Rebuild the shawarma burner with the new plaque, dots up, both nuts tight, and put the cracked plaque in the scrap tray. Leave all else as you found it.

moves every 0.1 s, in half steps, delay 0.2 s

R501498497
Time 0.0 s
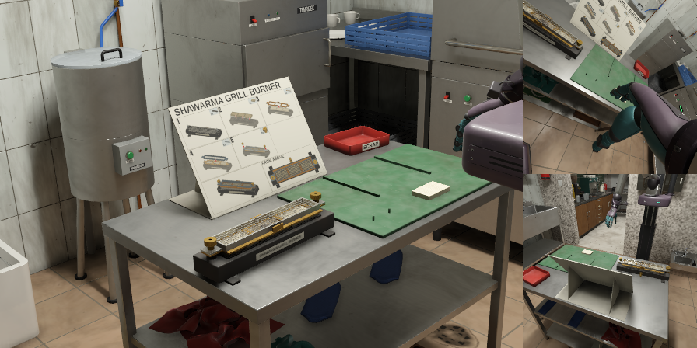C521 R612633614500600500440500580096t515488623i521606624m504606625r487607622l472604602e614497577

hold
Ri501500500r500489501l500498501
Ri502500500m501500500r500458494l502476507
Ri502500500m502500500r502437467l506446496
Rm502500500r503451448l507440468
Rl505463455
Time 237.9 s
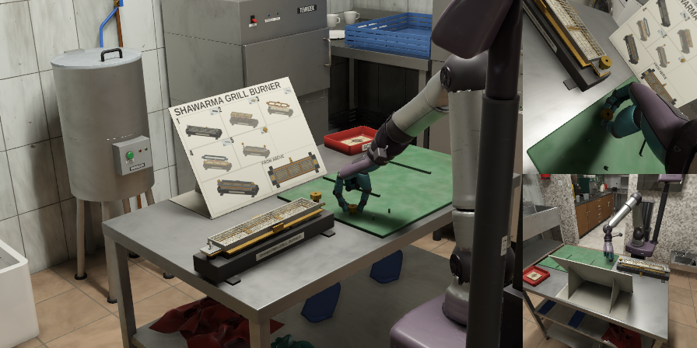C521 R548678653500600500408500539019t515529624i524563625m507563625r490541556l478542551e592580572

R450386456500462500500t501513496
R424416436499442498500t501514496i498493498
R406450422499426498500
R394474413500418500500t502514496
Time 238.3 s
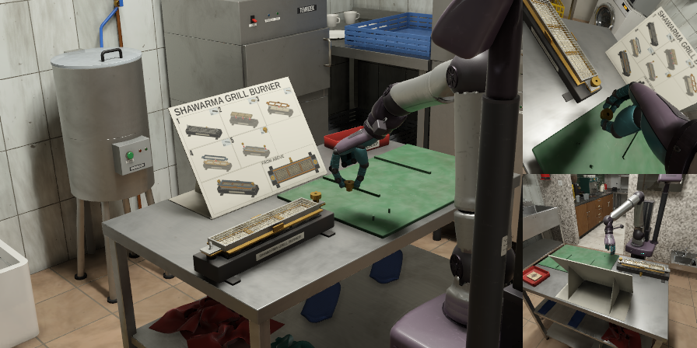C521 R545660651499600501405499531018t515529624i524563625m507563625r490543556l478542551e593579565

R388490409500414500500
R385496406500412500500
R383498406500412500500
R383498406498412501500
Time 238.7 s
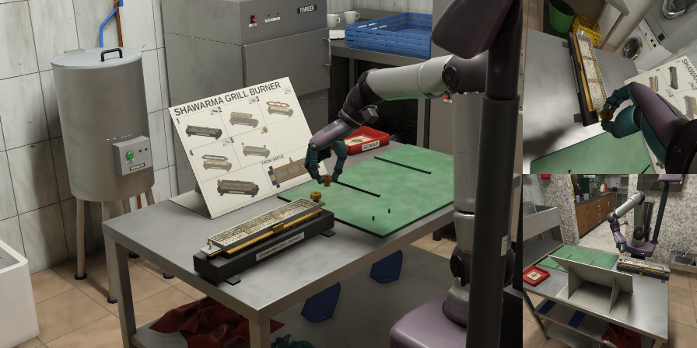C521 R529654639500600501400500491018t515530624i524563626m507563625r490543556l478542551e591579567

R385498406498412501500
R385498406498412501500
R385500406500412500500
R385500406500412500500
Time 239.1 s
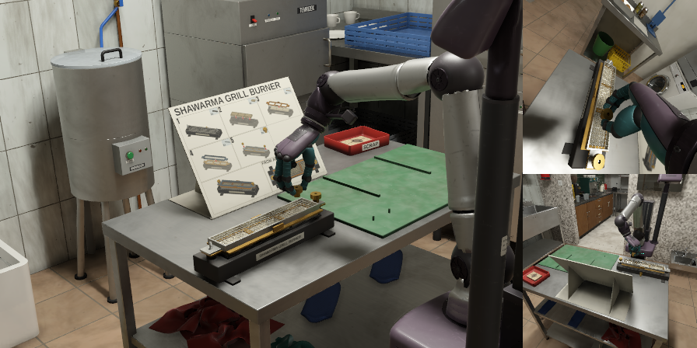C521 R511654624500600501416501446018t515530624i524563626m507563625r490543556l478542551e585582575

R385500406498412501500
R385498406498414501500
R385498406498414501500
R387504407500416500500
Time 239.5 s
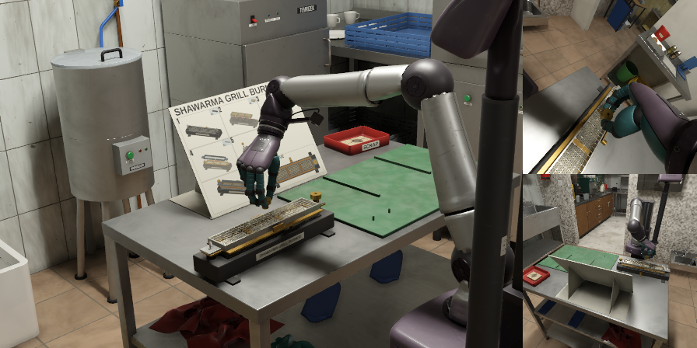C521 R493654610500600501449501414018t515530624i524563626m507563625r490543556l478542551e573588584

R391512412500418500500
R409526425500430500500
R433538444500448500500
R460538466501468502500
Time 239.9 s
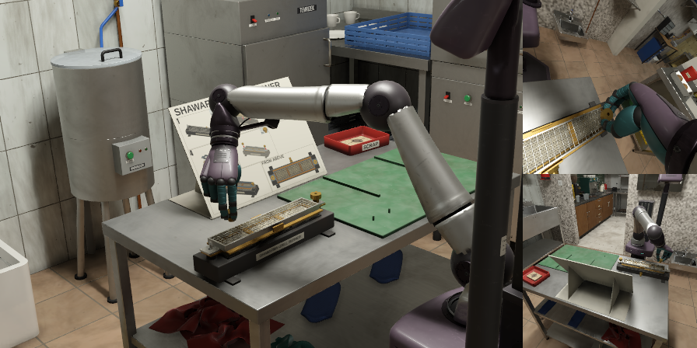C521 R475654596500600501493501400018t515530624i524563626m507563625r490543556l478542551e554600589

hold
R495512491
hold
R501500497
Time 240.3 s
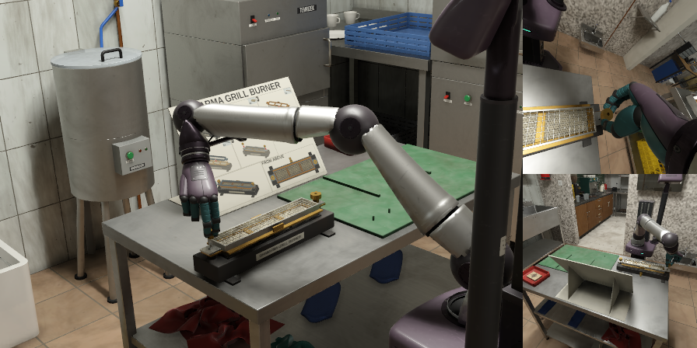C521 R466659589500600501515501401018t515530624i524563626m507563625r490543556l478542551e541609589

hold
hold
hold
hold
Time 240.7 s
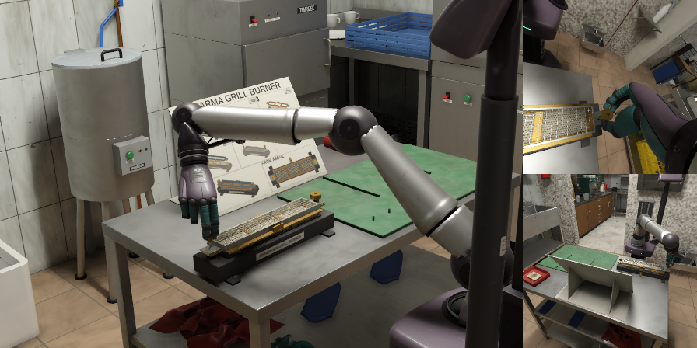C521 R465660588500600501517501401018t515530624i524563626m507563625r490543556l478542551e541610588

R504500501
R505500502
R505504502500498500500
R503508501
R503512501
R502512499
R504512499
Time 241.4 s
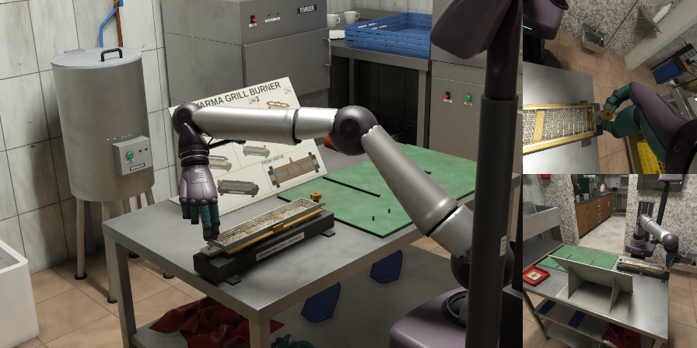C521 R465661589500600501517501402018t515530624i524563626m507563625r490543556l478542551e541610589

R504512501
R503512501
R503510501
R502508499
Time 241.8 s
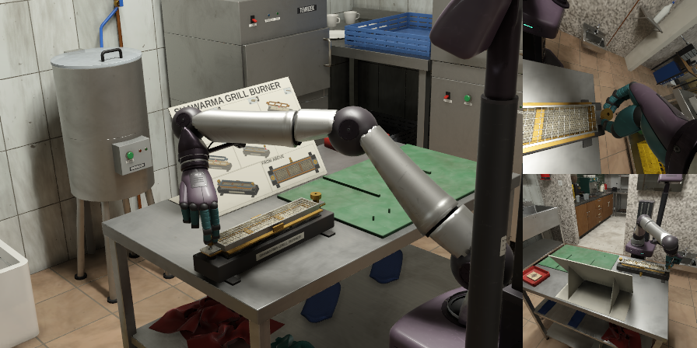C521 R465663589500600501518501402018t515530624i524563626m507563625r490543556l478542551e541610589

hold
hold
hold
R503500501500518500500
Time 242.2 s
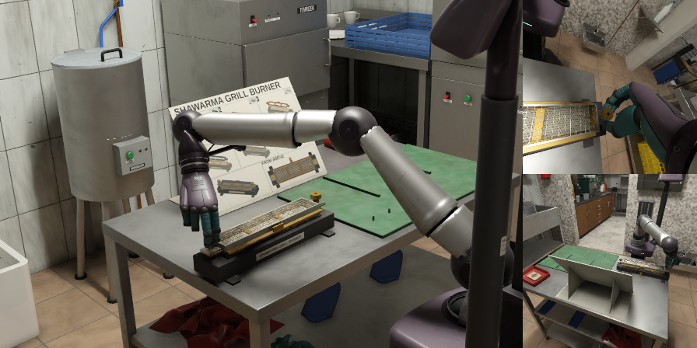C521 R465665589500600501518501402018t515530624i524563626m507563625r490543556l478542551e541610589

R502500499500558500500
R502500499500600500500
R502498499501630502500e605400466
R502498499499646503500
R503500501499650503500
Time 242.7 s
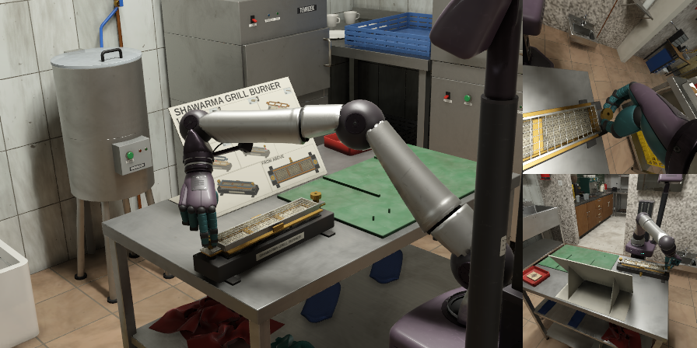C521 R465665589500600501496501400018t515530624i524563626m507563625r490543556l478542551e546605589

R503500501499652503500
R503500501501652502500
R503498501501646504500
R504498501501634504500
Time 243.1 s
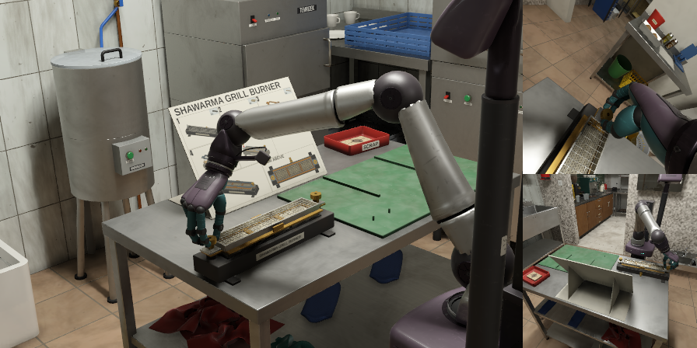C521 R465665589501600500427501432018t515529624i524562625m507562625r490543556l478542551e562590579

R504500501501620504500
R502500499501610504500
R502500499501604502500
R502500499503600501500
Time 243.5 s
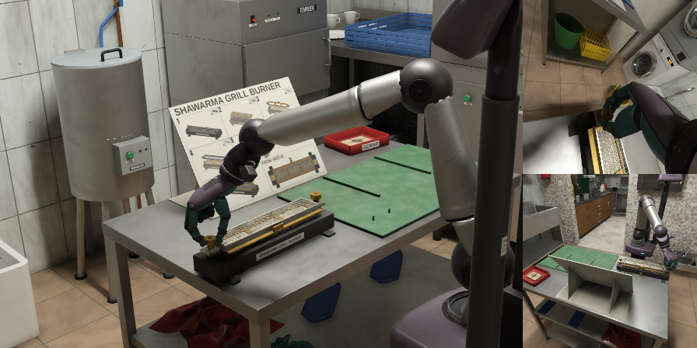C521 R466665589501600500400501499018t514529624i524562625m507563625r490543556l478542551e570582563

R502500499503604501500
R502498499503610501500e455516410
R500498500504620499500
R500498500504630499500
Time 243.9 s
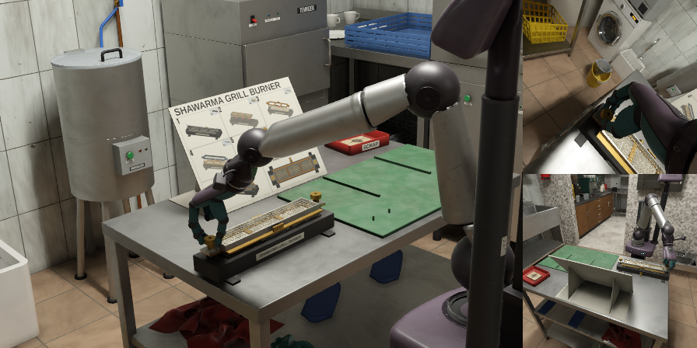C521 R466665589500600499411501546018t514529624i524562625m507563625r490543556l478542551e569581551

R500498500504640499500
R502498499504648499500
R502498499504652499500t504514496i499493497
R502498499503652497500
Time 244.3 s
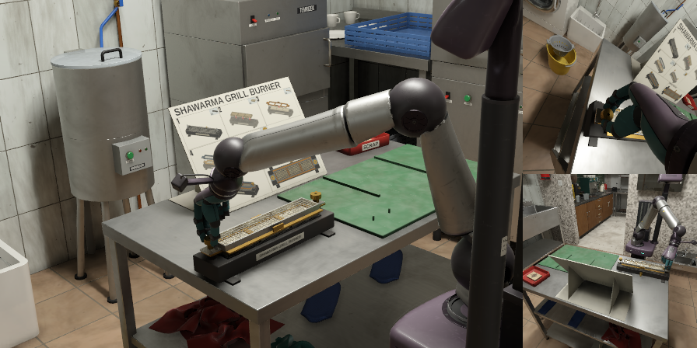C521 R466665589500600498464502593018t514529624i524562625m507563625r490543556l478542551e559586538

R501498497503646497500
R501498497501614497500
R501498497501578497500t503511497i499496499m500497499
R501498497501548497500t501504500i500498500m500499500
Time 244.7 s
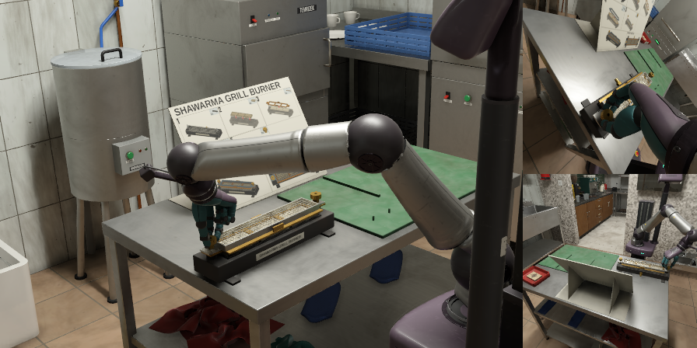C521 R466665589499600500542501591018t514528624i524561624m507562625r490543556l478542551e540599533

R501498497499532498500t500499500i500501500m500501500
R501498497499520498500t501497500i500503500m500503500
Rt501495500i500505500m500505500
Rt501495500i500506500m500506500r500498504l501498502
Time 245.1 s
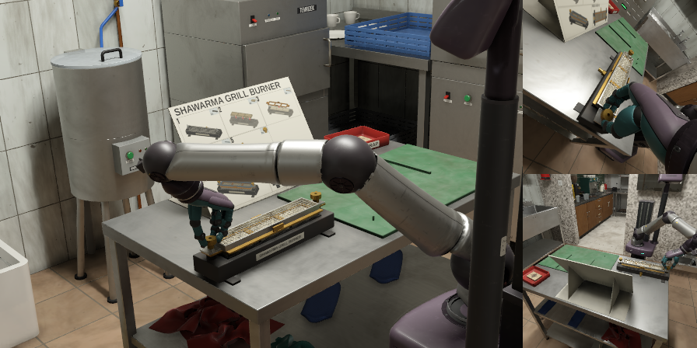C521 R466665589499600501572500570020t513528625i524562625m507563625r490543556l478542551e531607536

Rt501498500r500499504l500499503
Rr500498507l500498506
Ri500501501
Rr500500503l500500503
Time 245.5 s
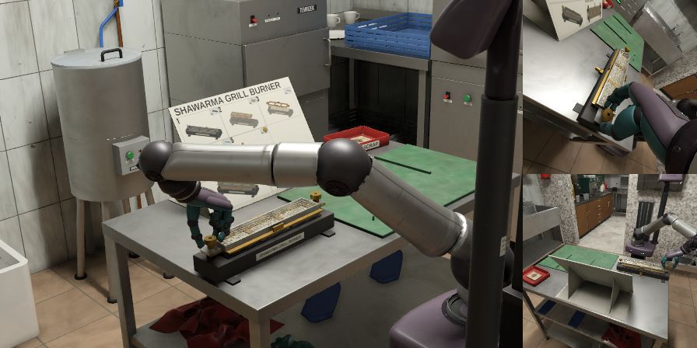C521 R465665589500600500575500566031t514523624i524568625m507569625r490541559l478540553e530609537

R502498499500490500500i500501500r500500502l501500502
R504498499500450500500r500500502
R504498499500406500500
R506498498500370500500r500500501l500500501
